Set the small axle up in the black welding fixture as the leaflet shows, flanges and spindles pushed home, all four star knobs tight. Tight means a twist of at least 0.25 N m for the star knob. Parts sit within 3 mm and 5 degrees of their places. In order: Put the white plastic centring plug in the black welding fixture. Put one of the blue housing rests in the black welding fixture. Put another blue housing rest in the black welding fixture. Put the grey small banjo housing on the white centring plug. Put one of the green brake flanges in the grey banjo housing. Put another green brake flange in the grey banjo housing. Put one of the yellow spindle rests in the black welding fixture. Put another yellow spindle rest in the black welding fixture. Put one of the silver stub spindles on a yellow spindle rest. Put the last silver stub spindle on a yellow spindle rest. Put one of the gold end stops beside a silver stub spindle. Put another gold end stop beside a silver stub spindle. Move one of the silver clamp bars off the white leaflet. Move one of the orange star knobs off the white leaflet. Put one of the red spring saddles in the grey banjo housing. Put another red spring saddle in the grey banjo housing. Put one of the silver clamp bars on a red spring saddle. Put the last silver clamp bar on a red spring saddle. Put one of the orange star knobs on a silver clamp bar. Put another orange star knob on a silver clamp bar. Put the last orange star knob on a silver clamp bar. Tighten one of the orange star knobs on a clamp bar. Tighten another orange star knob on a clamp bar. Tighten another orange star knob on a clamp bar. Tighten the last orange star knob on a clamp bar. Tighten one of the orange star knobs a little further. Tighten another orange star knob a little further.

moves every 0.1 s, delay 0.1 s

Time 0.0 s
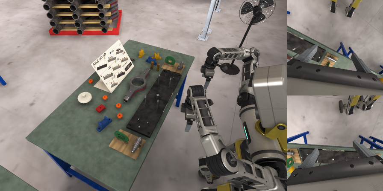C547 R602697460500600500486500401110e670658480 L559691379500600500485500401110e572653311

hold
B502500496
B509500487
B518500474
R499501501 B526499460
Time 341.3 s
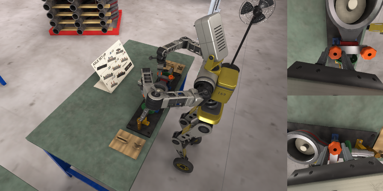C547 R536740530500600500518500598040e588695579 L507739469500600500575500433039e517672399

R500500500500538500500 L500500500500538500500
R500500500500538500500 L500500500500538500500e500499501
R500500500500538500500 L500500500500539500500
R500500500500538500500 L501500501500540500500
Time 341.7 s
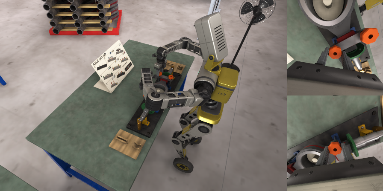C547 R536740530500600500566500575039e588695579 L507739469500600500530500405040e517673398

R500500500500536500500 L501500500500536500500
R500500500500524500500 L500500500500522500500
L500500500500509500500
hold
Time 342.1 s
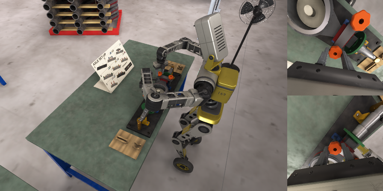C547 R536740530500600500590500544040e588696579 L507739469500600500491500400039e516674398

hold
R500500501500510500500
R500500501500518500500
R500500500500525500500
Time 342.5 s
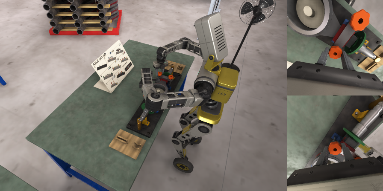C547 R536740530500600500593500536040e588696579 L507739469500600500490500400039e516674398

R500500500500529500500
R500500499500531500500
R500500500500530500500
R501500500500520500500
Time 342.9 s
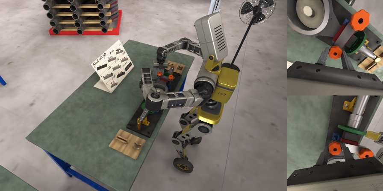C547 R536740530500600500600500495041e588697579 L507739469500600500490500401039e516674398

hold
hold
R501500500500501500516 L501500500500502500517
hold
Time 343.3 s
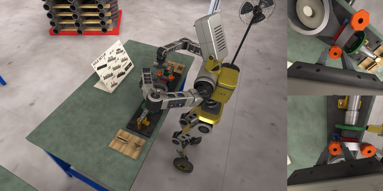C547 R536740530500600500599500485040e588697579 L507739469500600500490500401039e516674398

R500500500
hold
hold
R500500500
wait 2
R500490500 L500494500
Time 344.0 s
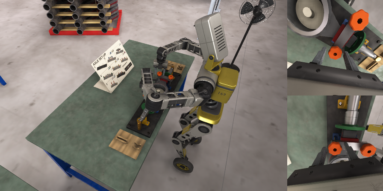C547 R536740530500600500599500484056e588697579 L507739469500600500488500401056e516674398

R501480500500497500500e499481501 L500488500500499500500
R503481499500482500500e500477502 L501484499500492500500
R505488497500465500500e501486502 L503483498500485500500
R508493496500457499500 L507486497500477500500
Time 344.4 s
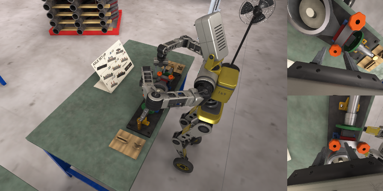C547 R537733530500600500600500495056e588691579 L507735469500600500493500400056e517672398

R510494495500456500500 L510490495500471500500
R511496495500456500500 L512493494500469499500e504493495
R511498495500455500500 L513494494500469499500e505491493
R510499494500455500500 L513495493500469500500
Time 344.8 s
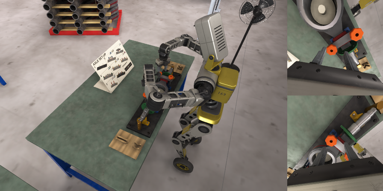C547 R541731528500600500581500558056e589689580 L511730467500600500533500406056e518669395

R511499494500456500500 L513496493500468500500
R511500494500456500500 L513497493500468500500
R511500495500455500500e502497501 L513498493500469500500
R511500495500455500500e503489503 L514498493500469499500
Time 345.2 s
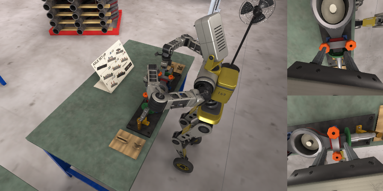C547 R546731525500600500526500596056e589690581 L517728464500600500573500432056e520667392

R511500494500456500500e503490502 L514499493500468499500
R511501494500456500500e502499502 L513500493500468500500
R511501495500455500500e502503502 L513501494500469500500
R511501495500455500500e502502502 L513503494500469500500
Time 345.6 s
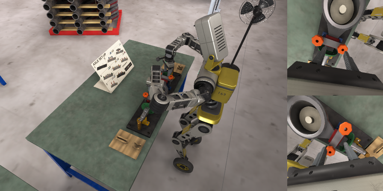C547 R551731523500600500460499591056e591687582 L523728461500600500597500474056e522666389

R512502494500456499500 L512507494500468500500
R511503494500456500500 L510510495500468500500
R510504495500456500500 L507512497500470500500e501498499
R508507496500456500500 L504515498500474499500
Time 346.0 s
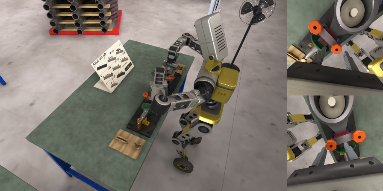C547 R556732520499600500411499545056e591689582 L528730459500600500598500522056e523666387

R507510497500459500500 L502517499500480499500
R504515498500474499500 L500517500500489500500
R501519499500490499500 L500513500500496500500
R500513500 L500507500
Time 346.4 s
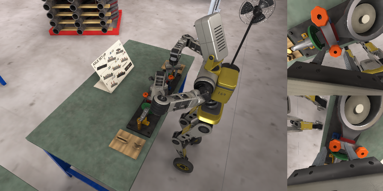C547 R559736519500600500400500491056e592692582 L529737458500600500587500550056e523667388

hold
hold
R500500500
R500500500500501500460 L500500500500502500460
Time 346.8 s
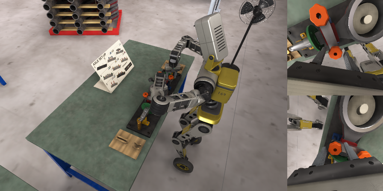C547 R559739519500600500401500489056e592694582 L529739458500600500586499550056e522668388

R500500500500507500460 L500500500500508500460
R500500500500516500460 L500500500500516500460
R500500500500527500490 L499500500500527501490
R500500500500534500490 L499500500500535501490
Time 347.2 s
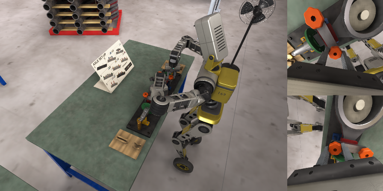C547 R559739519500600500400500506039e592694582 L529739458501600500594499535039e522669388

R500500500500494500490 L500500500500494500490
hold
hold
hold
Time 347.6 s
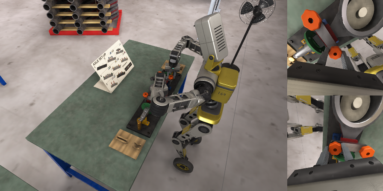C547 R559739519500600500400500508039e592694582 L529739458501600500594499533039e522670388

hold
R500500500500507500500
R500500500500517500500
R500500500500528500500
R500500500500535500500
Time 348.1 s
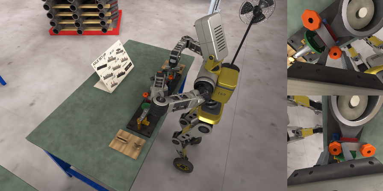C547 R559739519500600500402500519039e592694582 L529739458501600500594499533039e522670388

R500500500500529500500
R500500500500519500500
R500500500500515500500
R500500500500515500500
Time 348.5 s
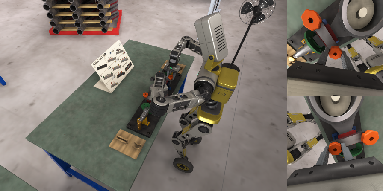C547 R559739519500600500417500556039e592695582 L529739458501600500594499533039e522670388

R500500500500515500500
R500500500500514500500
R500500500500498500500
hold
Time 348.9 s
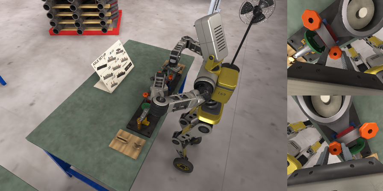C547 R559739519500600500430500572039e592695582 L529739458501600500594499533039e522670388

hold
hold
hold
R500500500500506500500 L500500500500508500500
R500500500500515500500 L500500500500516500500
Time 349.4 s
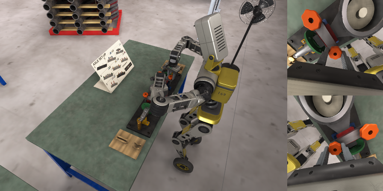C547 R559739519500600500427500568039e592695582 L529739458501600500595499532039e522670388

R500500500500523500500 L500500500500523500500
R500500500500528500500 L500500500500528500500
R500500500500530500500 L500500500500530500500
R500500500500530500500 L500500500500530500500e500499500
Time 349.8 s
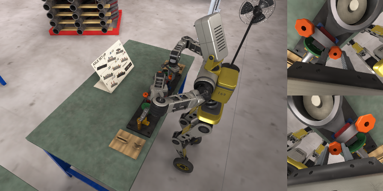C547 R559739519500600500450500586039e592695582 L529739458501600500600499503039e522671387

R500500500500530500500 L500500500501530500500
R500500500500529500500 L500500500501529500500
R500500500500519500500 L500500500501519500500
hold
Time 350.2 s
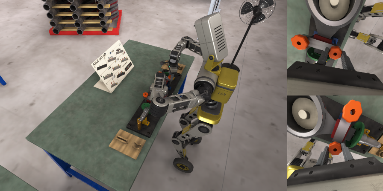C547 R559739519500600500489500599039e592695582 L529739458501600500592499462039e522671387

hold
R500500500500503500517 L500500500500503500517
hold
hold
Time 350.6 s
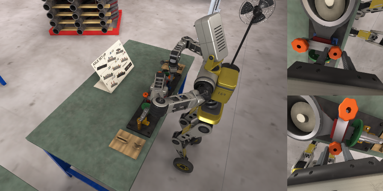C547 R559739519500600500495500600050e592695582 L529739458501600500590499457057e522671387

hold
R500500500500500500500
hold
hold
R500489500 L500493500
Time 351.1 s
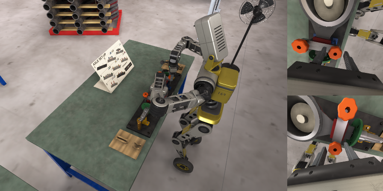C547 R559739519500600500496500600056e592695582 L529739458501600500590499455056e522671387

R502477501e500485502 L501484499
R512469509e511471509 L504475497
R524466518500500500540 L508468494500500500540
R531468524500500500540 L513466490500500500540
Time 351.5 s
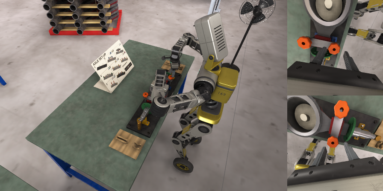C547 R562729522500600500496500600056e594689584 L530731457501600500590499456058e523669386

R534471526500500499540 L517467487500500500537
R535472527500500499514 L517468486
R534474527 L517470486
R528480522 L514477489
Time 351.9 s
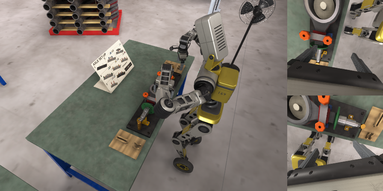C547 R579715535500600500497500600110e616681593 L539715451501600501590500456110e529664379

R519486515 L509485493
R510492508 L504493496
hold
hold
